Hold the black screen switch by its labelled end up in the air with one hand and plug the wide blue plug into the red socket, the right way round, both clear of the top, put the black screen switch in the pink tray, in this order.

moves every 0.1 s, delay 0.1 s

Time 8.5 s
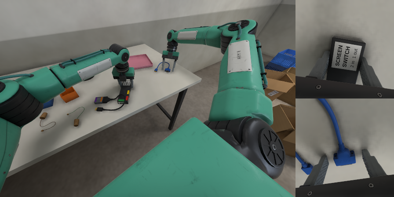C546 R537603419489592463596499471066e588530360 L468603373500599513600500500056e415547289

L500499498500500500490
R499498499500500500460 L500499498500500500490
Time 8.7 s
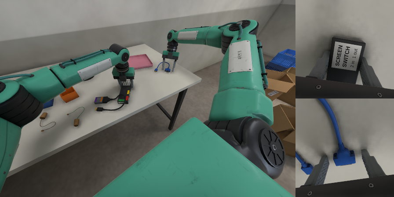C546 R537603418489592463596500471054e588530359 L468603373500599513600500500056e415547289

R499498499500500500490
R500498498500500500490
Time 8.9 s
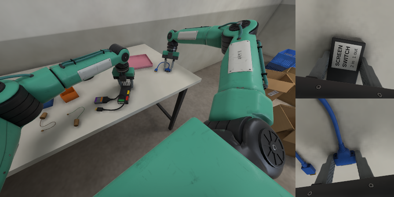C546 R537603419489592463596500471039e588530359 L468603373500599513600500500056e415547289

R500496498500500500490 L501499499500498500500
R500492499 L502498499500495500500
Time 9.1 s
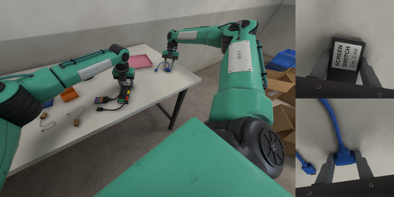C546 R537603418489592463596500471039e588530359 L469603373500599513600500500056e415547289

R500485498 L504498498500490500500e509495503
R499480497 L507498498500485500500e511495503
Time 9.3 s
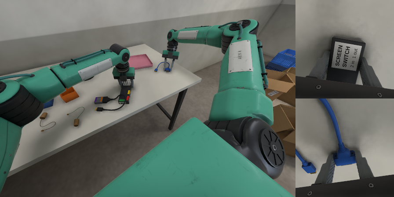C546 R537602419489592463596500471039e588530359 L469603373500599513600500503056e416547289

R495476494502501500500 L509497498500483500500
R490474490503503500500 L508496498500483500500
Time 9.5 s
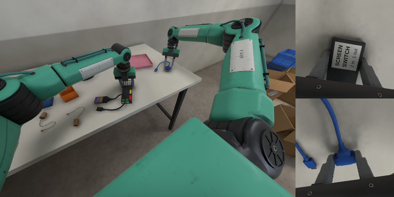C546 R537598418489592463596500471039e589528359 L470603373498599513599500514056e417545289

R485472485505505500500 L506493498500484500500
R480471481507506500500 L505489498500488500500
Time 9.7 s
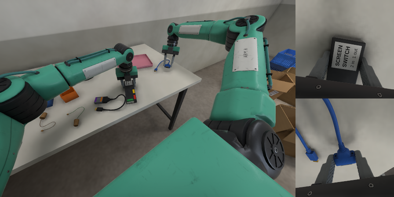C546 R534593416488593466595501469039e590526357 L472603373497599513596500527056e419545290

R476468477508507500500 L504482499500492500500
R474467475508508500500 L501475499501496500500
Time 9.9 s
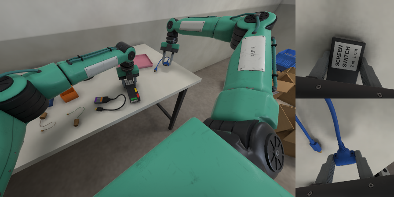C546 R530587413487595471594502465039e594523354 L473601373495599512593500536056e421544290

R473466475508508501500 L497469500503497500500
R472465475509508501500 L494465503506496499500e497481496
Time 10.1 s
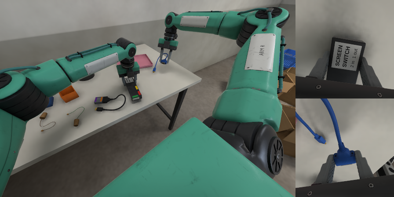C546 R525580408486596478591504460039e597520351 L474596373495599513592500539056e421541290

R472464474509508501500 L491459506508494498500e494477493
R472464474509508502500 L488453507510493498500
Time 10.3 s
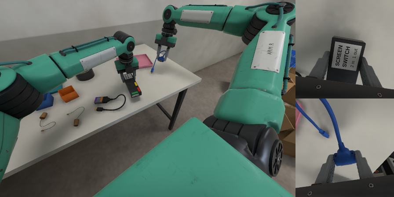C546 R519573403484598485589508455039e598517349 L473589374495598516591498542056e420537289

R473464474509508502500 L486449508512492497500
R473464474509508502500 L486448509513492497500
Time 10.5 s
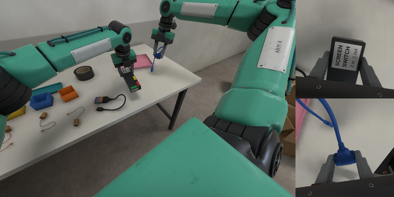C546 R513566397482598493586512450039e599513347 L470579376495597523588493546056e418532287

R472464474509508502500 L486446509513491497500
R473464474508508503500 L487446509513491496500e494477490
